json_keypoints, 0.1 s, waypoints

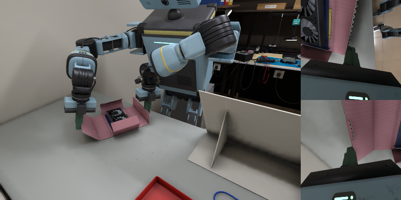R 640 -175 76, 24 -15 -96, -81 51 -28, 0. L 372 -10 45, 9 -7 -99, -84 53 -11, 0. Base. Camera 974 384 497, -75 -46 -48, -51 86 -4
{"right": {"points": [610.2, -157.5, 191.1, 647.7, -180.2, 78.9, 631.4, -170.1, 73.2]}, "left": {"points": [361.0, -1.9, 163.9, 363.8, -4.4, 43.5, 380.5, -15.1, 45.8]}, "base": [0.0, 0.0, 0.000]}

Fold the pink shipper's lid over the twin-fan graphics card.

{"right": {"points": [621.3, -163.2, 176.7, 649.6, -180.3, 61.0, 632.9, -170.0, 57.1]}, "left": {"points": [362.7, -2.3, 172.4, 368.7, -6.4, 51.9, 389.4, -19.8, 56.0]}, "base": [-0.1, 0.0, 0.000]}
